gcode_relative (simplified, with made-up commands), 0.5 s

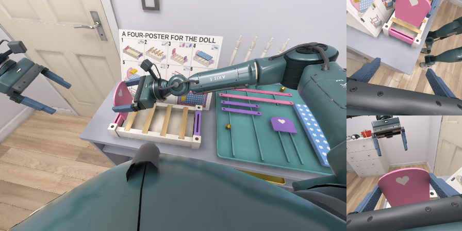R 473 110 157, 25 92 -29, 97 -24 7, 107. L 485 311 172, -6 -57 -82, -99 11 0, 107. Base. Head -9 52. Camera 103 -12 491, 61 -10 -79, -16 -99 0

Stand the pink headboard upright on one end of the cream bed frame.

T1 G91 G1 X13.2 Y29.5 Z-21.8 A4.2 B2.1 C-3.5 S96.8
